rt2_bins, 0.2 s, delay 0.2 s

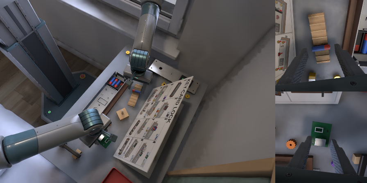R 507 -188 42, 0 0 -100, -10 -99 0, 46. L 510 121 49, 0 0 -100, -98 -22 0, 66. Base. Camera 704 -260 852, -20 41 -89, 85 52 5

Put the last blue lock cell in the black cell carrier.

0 128 128 128 128 128 128 164 128 128 120 128 128 128 127 128 128 128
